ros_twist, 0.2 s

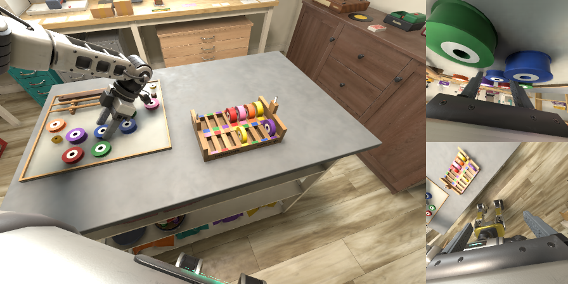R 302 -159 474, 0 0 -100, 0 -100 0, 110. L 377 445 24, -58 47 -67, -63 -78 0, 60. Base. Head 16 52. Camera 112 21 429, 59 17 -79, 27 -96 0

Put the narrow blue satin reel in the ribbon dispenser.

right_twist: {linear: {x: 0.000, y: 0.000, z: 0.000}, angular: {x: 0.00, y: 0.00, z: 0.00}}
right_gripper: {position: 0.110}
left_twist: {linear: {x: 0.004, y: -0.002, z: -0.005}, angular: {x: 0.00, y: 0.00, z: 0.00}}
left_gripper: {position: 0.060}
cmd_vel: {linear: {x: 0.000, y: 0.000}, angular: {z: 0.00}}
head: {pan: 0.00, tilt: 0.00}
